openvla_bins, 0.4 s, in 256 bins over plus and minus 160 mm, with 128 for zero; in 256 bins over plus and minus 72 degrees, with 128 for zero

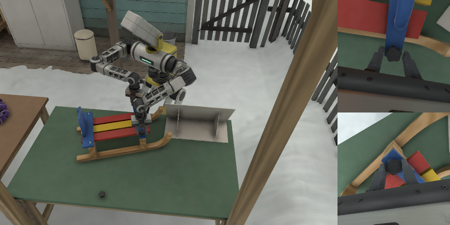R -215 -52 1707, -3 72 69, 96 22 -19, 34. L -156 112 1539, -2 72 70, 99 -10 13, 41. Base. Camera 1318, 2 -72 -69

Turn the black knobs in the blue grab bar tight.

128 128 128 126 189 186 64 128 129 128 130 72 74 64 128 128 128
